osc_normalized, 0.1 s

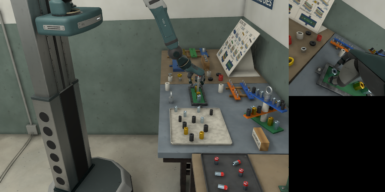R 619 283 42, -3 20 -98, 99 16 0, 23, tips 15 20 125, 15 72 126, 6 44 66. Base. Camera 844 -1046 662, -33 82 -46, 93 35 -4

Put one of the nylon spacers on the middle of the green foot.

[-0.003, 0.000, 0.015, 0.000, 0.000, 0.000, 0.57, 0.000, 0.000, 0.000, 0.000, 0.000, 0.000, 0.000, 0.002, 0.020, 0.000, 0.000, 0.000]
